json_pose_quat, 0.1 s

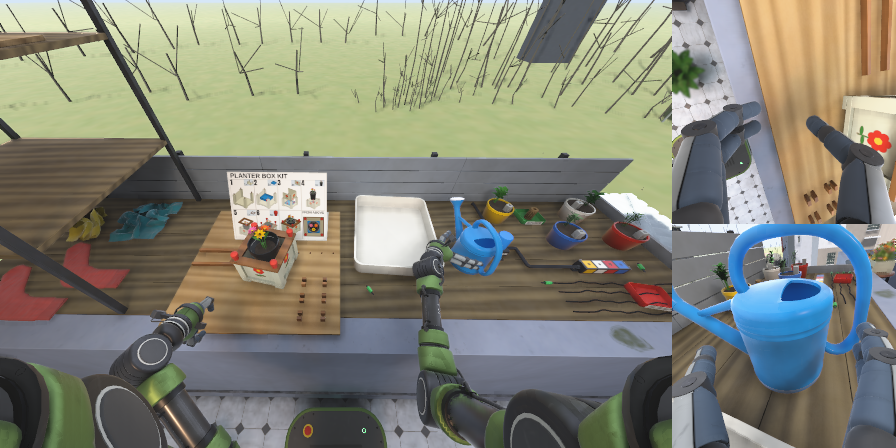R 648 -488 114, 28 -93 -24, -96 -29 0, 126, tips 0 -85 141, 12 83 143, -12 83 143. L 371 389 125, 37 17 -91, 90 -30 31, 50, tips 0 34 146, 12 -33 147, -12 -33 146. Base. Head 0 46. Camera 113 0 798, 70 0 -72, 0 -100 0
{"right": {"position": [0.648, -0.488, 0.114], "rotation": [0.367, 0.633, -0.468, 0.495], "gripper": 0.126, "thumb": [0.000, -0.085, 0.141], "index": [0.012, 0.083, 0.143], "middle": [-0.012, 0.083, 0.143]}, "left": {"position": [0.371, 0.389, 0.125], "rotation": [0.042, 0.779, 0.591, 0.204], "gripper": 0.050, "thumb": [0.000, 0.034, 0.146], "index": [0.012, -0.033, 0.147], "middle": [-0.012, -0.033, 0.146]}, "base": [0.000, 0.000, 0.000], "head": [-0.001, 0.798]}

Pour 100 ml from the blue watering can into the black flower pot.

{"right": {"position": [0.659, -0.524, 0.104], "rotation": [0.365, 0.635, -0.466, 0.496], "index": [0.012, 0.083, 0.142]}, "left": {"thumb": [0.000, 0.035, 0.146]}}
